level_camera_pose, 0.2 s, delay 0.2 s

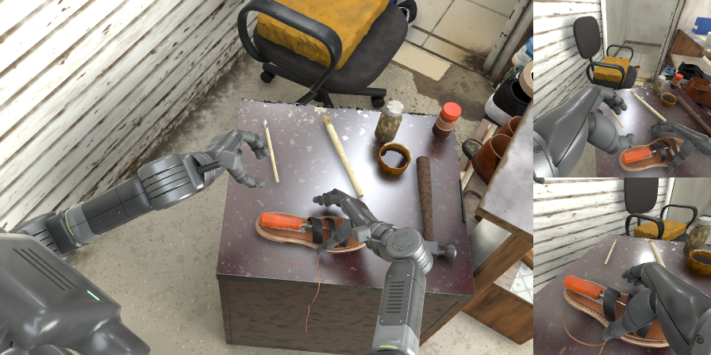R 148 1015 494, -65 76 7, 0 -9 100, 96, tips 15 -9 124, 21 103 125, 4 103 125, -13 103 122, -28 101 104. L 16 830 518, 65 76 4, -4 8 -100, 44, tips 15 -17 124, 23 -76 126, 7 -76 125, -10 -40 66, -22 -39 59. Camera 1044, 3 86 51, 100 -3 0
R537754374435576507500491600096t500500500i500500500m500500500r500500500l500500500 L504708380565576504496508400044t500500500i500500500m500500500r500500500l500500500

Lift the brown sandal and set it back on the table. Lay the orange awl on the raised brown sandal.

R539745373 Lt500501500r500501500
